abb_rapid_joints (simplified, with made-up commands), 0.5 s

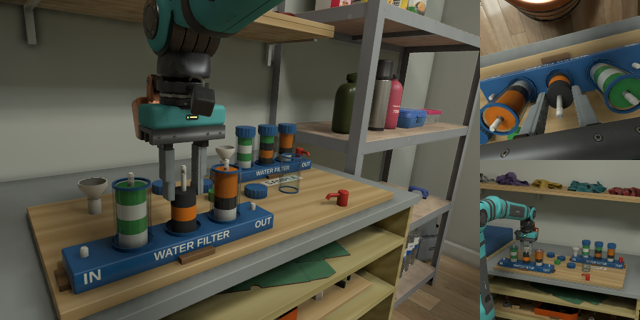R joints 7 -13 118 0 75 -2, 512 -58 109, 0 -1 -100, 9 100 -1, 36. Camera 144 185 267, 70 -67 -25, -68 -73 5
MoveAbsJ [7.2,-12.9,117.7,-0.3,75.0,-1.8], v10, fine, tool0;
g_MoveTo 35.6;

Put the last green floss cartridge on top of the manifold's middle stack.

MoveAbsJ [7.2,-12.9,117.6,-0.3,75.2,-1.8], v10, fine, tool0;
g_MoveTo 46.6;
